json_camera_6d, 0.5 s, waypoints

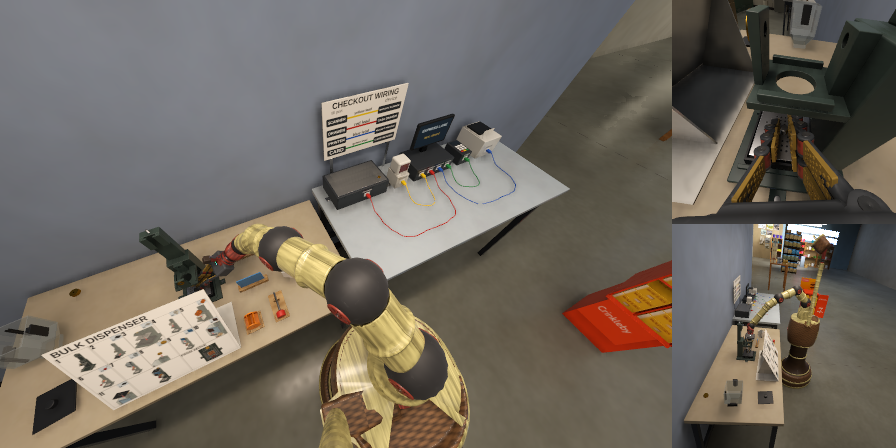R -576 255 934, -75 63 17, -55 -75 37, 12. Base. Camera 1715, 1 -58 -82
{"arm": {"position": [-0.576, 0.255, 0.934], "rotation": [-0.366, -0.185, -0.912, -0.545, -0.751, 0.372], "gripper": 0.012}, "base": [0.000, 0.000, 0.000]}

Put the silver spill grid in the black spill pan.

{"arm": {"position": [-0.575, 0.262, 0.944], "rotation": [-0.365, -0.186, -0.912, -0.544, -0.752, 0.371], "gripper": 0.000}, "base": [0.000, 0.000, 0.000]}
